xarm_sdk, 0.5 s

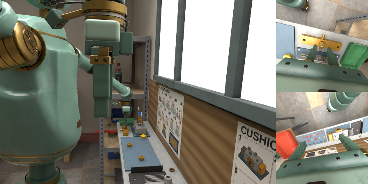R 276 -401 414, 0 0 -100, 0 100 0, 110. L 351 531 63, -1 0 -100, -4 100 0, 34. Base. Camera 299 -715 480, 11 98 -16, 99 -10 3
right.set_servo_cartesian([276.3, -401.2, 414.4, 180.0, 0.0, 180.0])
right.set_gripper_position(850)
left.set_servo_cartesian([351.2, 530.9, 63.2, 179.9, -0.6, -177.4])
left.set_gripper_position(261)
base.move(0.0, 0.0, 0.0)

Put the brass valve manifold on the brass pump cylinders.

right.set_servo_cartesian([276.4, -401.3, 414.3, 180.0, 0.0, 180.0])
left.set_servo_cartesian([350.4, 530.5, 58.4, 180.0, -0.6, -177.7])
base.move(-0.1, -0.1, 0.0)
